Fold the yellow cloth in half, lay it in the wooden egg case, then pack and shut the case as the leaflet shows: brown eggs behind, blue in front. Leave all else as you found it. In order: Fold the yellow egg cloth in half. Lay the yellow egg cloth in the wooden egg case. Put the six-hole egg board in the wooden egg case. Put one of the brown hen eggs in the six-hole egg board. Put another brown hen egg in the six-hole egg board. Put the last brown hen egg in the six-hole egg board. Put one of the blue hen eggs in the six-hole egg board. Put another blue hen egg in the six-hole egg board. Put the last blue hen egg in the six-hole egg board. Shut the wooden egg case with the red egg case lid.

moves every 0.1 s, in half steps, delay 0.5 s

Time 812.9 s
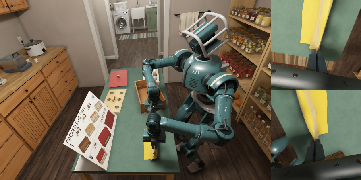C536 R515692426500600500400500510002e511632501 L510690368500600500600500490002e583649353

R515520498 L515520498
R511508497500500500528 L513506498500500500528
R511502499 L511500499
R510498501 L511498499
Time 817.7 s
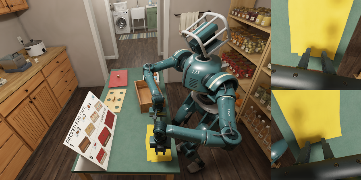C536 R520707425501600500400501510029e511640500 L515705369501600500600499490030e589654352

L526500495
L531500492
L529500494
L518500497
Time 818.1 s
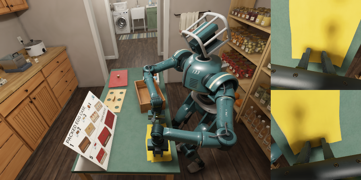C536 R518712425500600499400500510029e511643500 L512711369500600499600500490030e586656353

R501498498 L507496498
R501480498 L502478499
R509460498502500501503 L506458500500500500503
R538456497 L536454498
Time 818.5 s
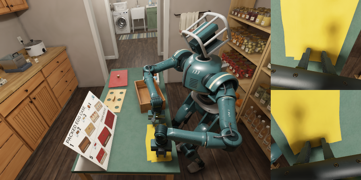C536 R518712425500600499400500510029e511643500 L517711368500600499600500490030e590656352

R567466492500500500500 L566466496
R571480491 L570482495
R554492495 L552492498
R528500498 L527498500
